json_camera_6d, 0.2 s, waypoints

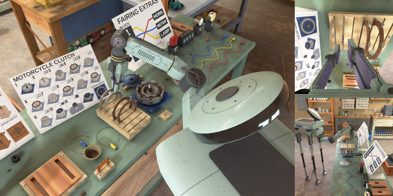R -152 -60 1230, -15 77 62, 76 49 -43, 17. Base. Camera 1837, -1 -70 -72
{"arm": {"position": [-0.152, -0.060, 1.230], "rotation": [0.637, -0.406, 0.655, 0.757, 0.492, -0.430], "gripper": 0.017}, "base": [0.000, 0.000, 0.000]}

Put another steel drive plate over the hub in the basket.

{"arm": {"position": [-0.163, -0.053, 1.235], "rotation": [0.656, -0.397, 0.642, 0.745, 0.472, -0.471], "gripper": 0.017}, "base": [0.000, 0.000, 0.000]}
